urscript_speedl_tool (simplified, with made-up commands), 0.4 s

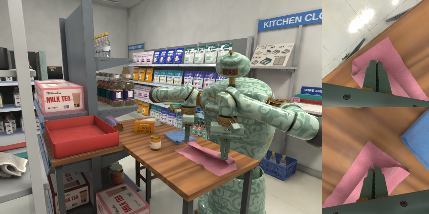R 123 317 831, -1 100 0, 11 0 99, 2. L 238 315 663, -1 100 -1, -96 0 27, 2. Base. Camera 374, 0 20 98, 100 -2 0

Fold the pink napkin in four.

right: speedl(in_tool([-0.052, 0.034, -0.094, 0.00, 0.00, 0.00]), a=5)
right: rq_move(250)
left: speedl(in_tool([-0.042, -0.049, -0.091, 0.01, -0.01, 0.16]), a=5)
left: rq_move(252)
set_base([0.000, 0.000, 0.000])
